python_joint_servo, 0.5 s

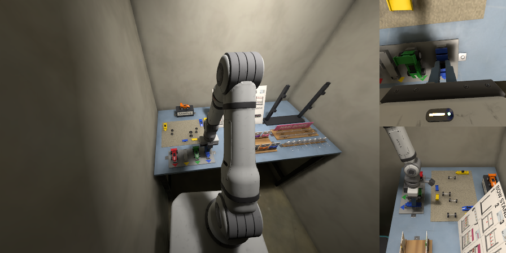R joints -1 34 130 0 19 -3, 443 8 845, -6 0 -100, 7 -100 0, 11. Torso joints 532. Base. Head -3 48. Camera 3 146 1563, 67 -3 -74, -5 -100 0
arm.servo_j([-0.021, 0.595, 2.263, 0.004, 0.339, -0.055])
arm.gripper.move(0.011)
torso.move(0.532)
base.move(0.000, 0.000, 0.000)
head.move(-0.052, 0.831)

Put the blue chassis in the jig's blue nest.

arm.servo_j([-0.022, 0.591, 2.295, -0.007, 0.267, -0.043])
arm.gripper.move(0.000)
